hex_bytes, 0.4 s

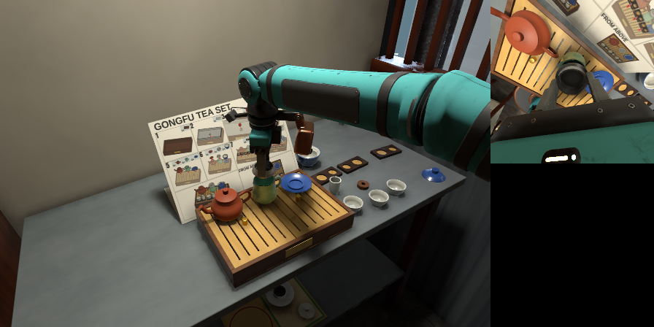R 21 458 647, 0 100 0, 20 0 98, 52. Camera 1425, -3 57 82, 100 6 0

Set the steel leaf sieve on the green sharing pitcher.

8027F881E80080080093E
